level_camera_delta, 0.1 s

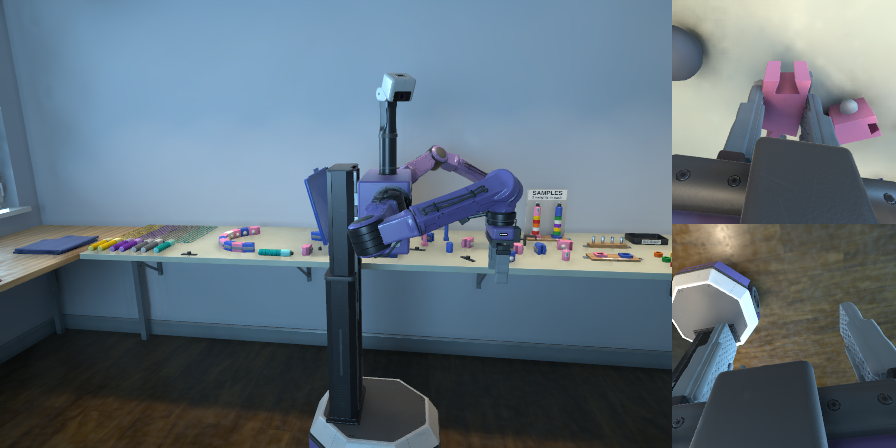R 392 391 1085, 0 100 0, -17 0 -99, 94. L 730 552 2120, 1 100 0, -95 1 -30, 34. Base. Camera 641, -1 23 97, 100 3 0

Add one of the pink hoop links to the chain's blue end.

R500500499 L488479428499481500466 B500500500
